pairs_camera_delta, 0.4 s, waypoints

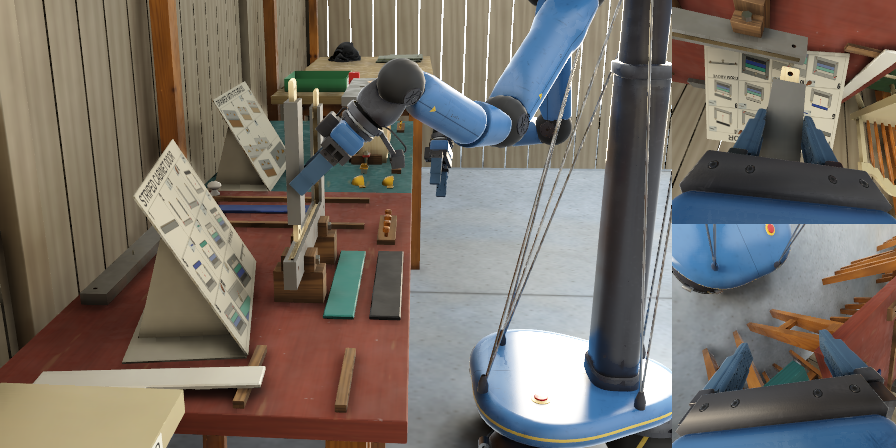R 287 -105 2164, -12 95 -27, -28 -30 -91, 94. L -53 -72 1263, -69 66 28, -10 30 -95, 49. Base. Camera 555, -1 -95 -30

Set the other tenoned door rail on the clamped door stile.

R: position x=+0 y=+0 z=+0 rotation rx=+0.2 ry=+0.7 rz=+0.2 | L: position x=-12 y=+18 z=+7 rotation rx=-0.3 ry=+0.1 rz=+0.1 grip=-10 | base forward=+0 left=+0 turn_left=+0.0
